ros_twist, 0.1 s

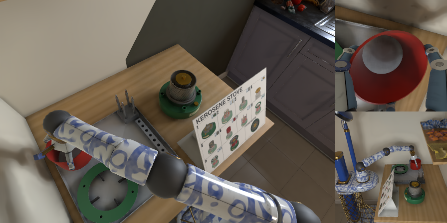R 690 364 940, 26 16 -95, 92 -35 19, 142, tips 0 -81 145, 72 40 145, -66 35 148. Base. Camera 264 264 1636, 39 -37 -84, -62 -78 5

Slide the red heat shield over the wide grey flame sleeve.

twist: {linear: {x: -0.010, y: -0.075, z: 0.202}, angular: {x: 0.00, y: 0.04, z: 0.00}}
gripper: {position: 0.128}
thumb: {thumb_x: 0.000, thumb_y: 0.000, thumb_z: 0.000}
index: {index_x: 0.000, index_y: 0.000, index_z: 0.000}
middle: {middle_x: 0.007, middle_y: 0.009, middle_z: 0.000}
cmd_vel: {linear: {x: 0.000, y: 0.000}, angular: {z: 0.00}}
